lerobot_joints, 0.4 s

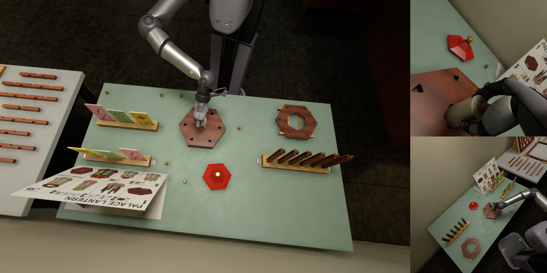R joints 83 16 78 96 -136 -68 83, 507 94 93, 0 -1 -100, 98 18 0, 33, tips 13 16 104, 20 61 105, 5 62 105, -9 36 47. Torso joints 769. Base. Camera 837 262 865, -33 -15 -93, -44 90 1
{"j1.pos": 82.9, "j2.pos": 16.3, "j3.pos": 77.6, "j4.pos": 96.1, "j5.pos": -136.2, "j6.pos": -68.4, "j7.pos": 82.9, "grip.pos": 41, "thumb_x.pos": 13.1, "thumb_y.pos": 15.9, "thumb_z.pos": 104.1, "index_x.pos": 20.2, "index_y.pos": 61.2, "index_z.pos": 105.3, "middle_x.pos": 4.6, "middle_y.pos": 61.7, "middle_z.pos": 104.7, "ring_x.pos": -8.6, "ring_y.pos": 36.0, "ring_z.pos": 46.7, "t1.pos": 769.2, "forward.pos": 0.0, "left.pos": 0.0, "turn_left.pos": 0.0}

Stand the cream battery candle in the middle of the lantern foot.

{"j1.pos": 81.9, "j2.pos": 15.8, "j3.pos": 76.6, "j4.pos": 95.1, "j5.pos": -137.5, "j6.pos": -67.3, "j7.pos": 83.6, "grip.pos": 22, "thumb_x.pos": 14.9, "thumb_y.pos": 35.1, "thumb_z.pos": 99.3, "index_x.pos": 18.9, "index_y.pos": 51.1, "index_z.pos": 103.0, "middle_x.pos": 4.5, "middle_y.pos": 52.8, "middle_z.pos": 101.8, "ring_x.pos": -8.5, "ring_y.pos": 36.0, "ring_z.pos": 46.6, "t1.pos": 769.3, "forward.pos": 0.0, "left.pos": 0.0, "turn_left.pos": 0.0}
